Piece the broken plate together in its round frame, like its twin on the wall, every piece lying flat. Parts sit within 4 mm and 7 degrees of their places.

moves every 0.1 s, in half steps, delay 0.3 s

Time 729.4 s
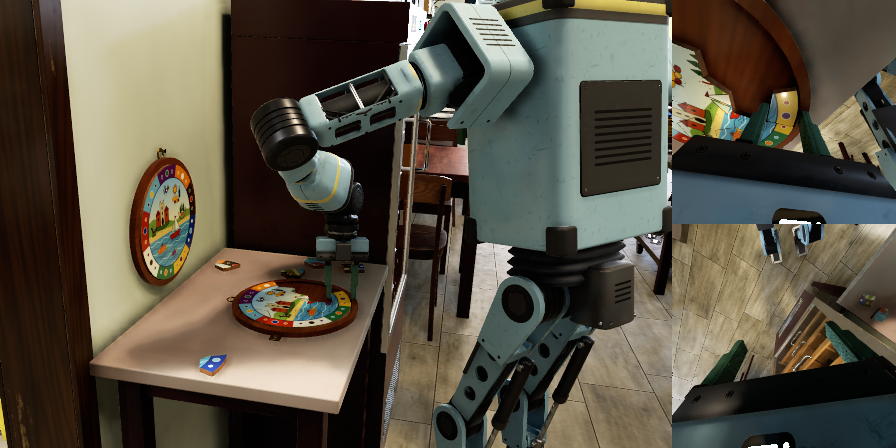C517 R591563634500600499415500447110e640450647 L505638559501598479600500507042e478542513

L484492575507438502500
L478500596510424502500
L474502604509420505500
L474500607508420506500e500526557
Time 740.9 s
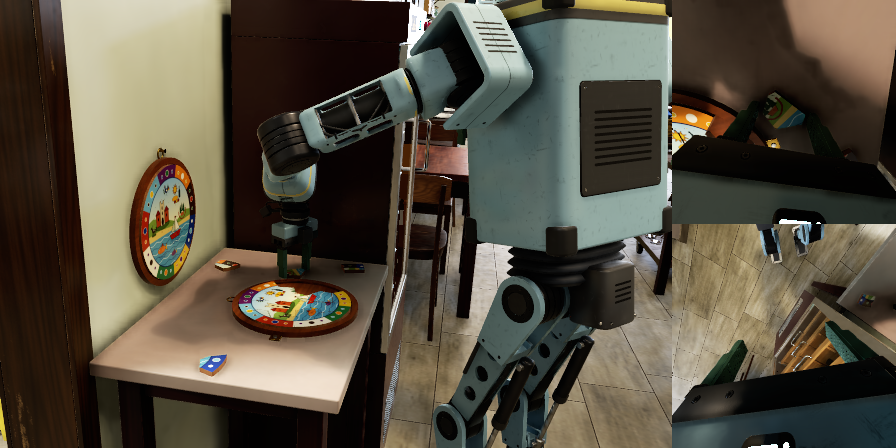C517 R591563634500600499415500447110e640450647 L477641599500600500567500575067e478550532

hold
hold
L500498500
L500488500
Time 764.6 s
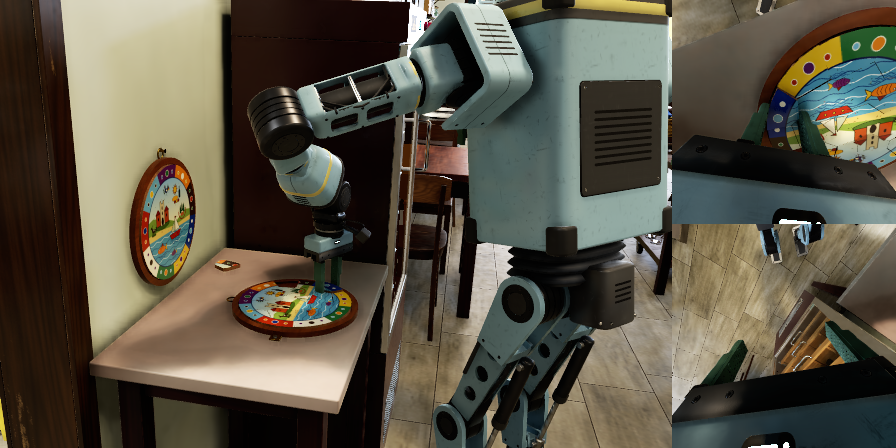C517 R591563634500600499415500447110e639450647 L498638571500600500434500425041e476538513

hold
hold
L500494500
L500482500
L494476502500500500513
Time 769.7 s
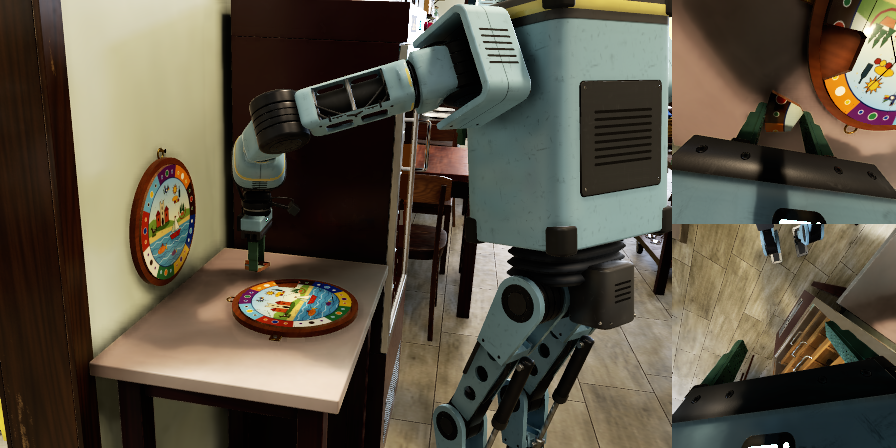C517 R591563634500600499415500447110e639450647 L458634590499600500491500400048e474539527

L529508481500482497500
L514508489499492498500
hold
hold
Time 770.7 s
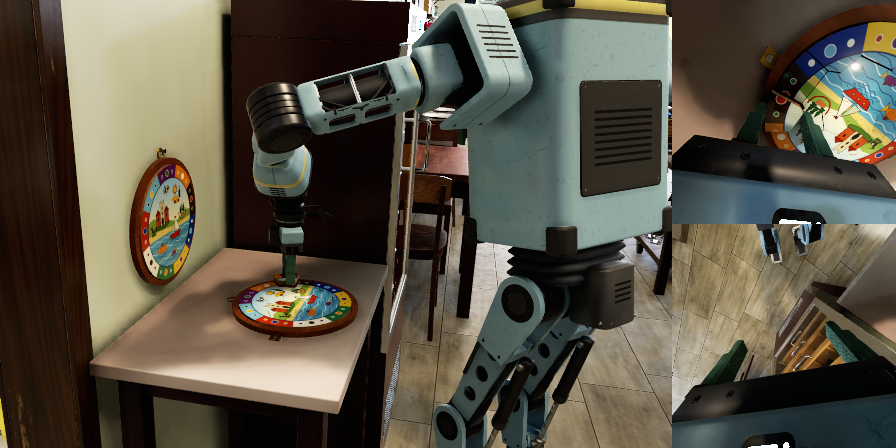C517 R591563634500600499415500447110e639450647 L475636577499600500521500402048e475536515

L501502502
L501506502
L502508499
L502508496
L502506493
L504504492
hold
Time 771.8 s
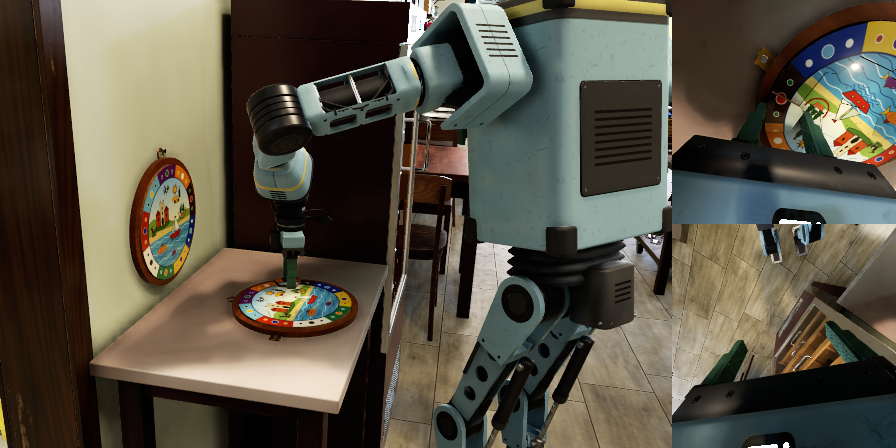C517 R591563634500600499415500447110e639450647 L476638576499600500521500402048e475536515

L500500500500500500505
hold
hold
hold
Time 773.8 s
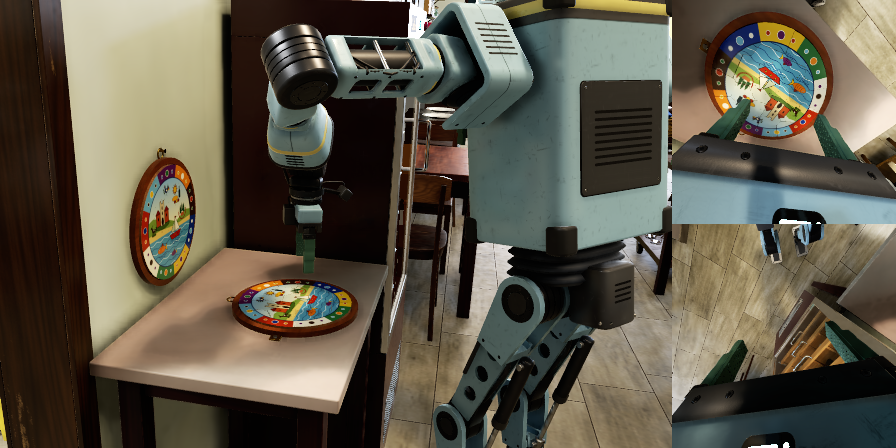C517 R591563634500600499415500447110e639450647 L486613545499600500520500402090e486511484

hold
hold
L500500500
hold
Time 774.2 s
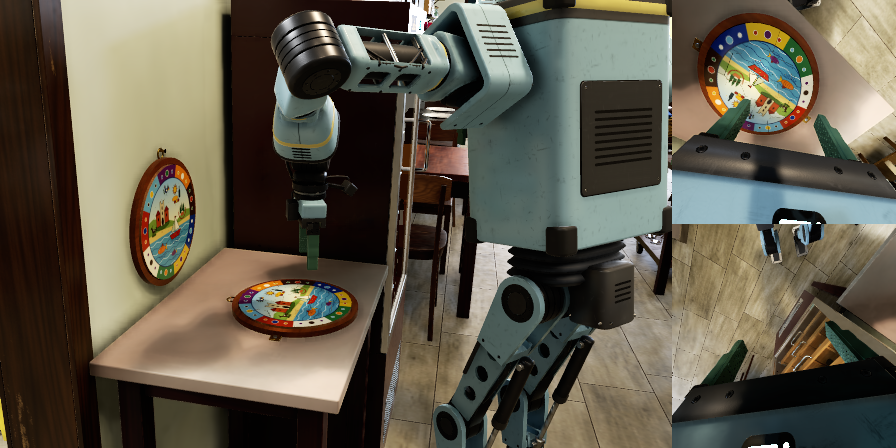C517 R591563634500600499415500447110e639450647 L488610541499600500520500402090e489508480

hold
hold
hold
hold
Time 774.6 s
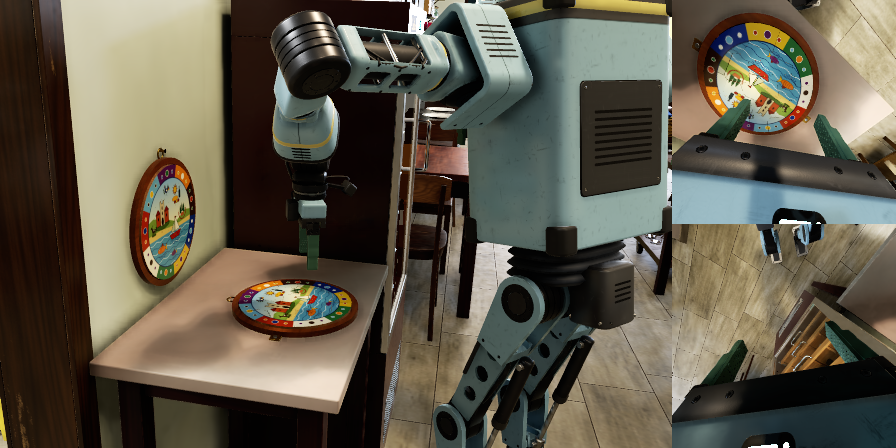C517 R591563634500600499415500447110e639450647 L488610541499600500521500402090e489508480

hold
hold
hold
hold
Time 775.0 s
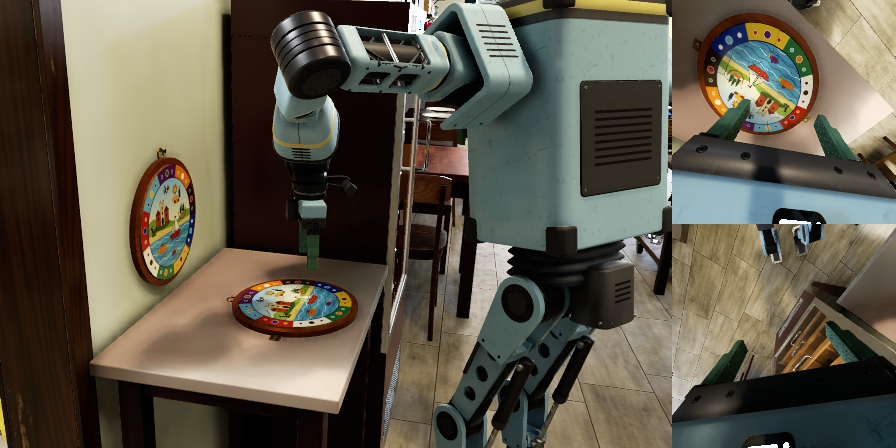C517 R591563634500600499415500447110e639450647 L488610541500600500521500402090e489508480

done
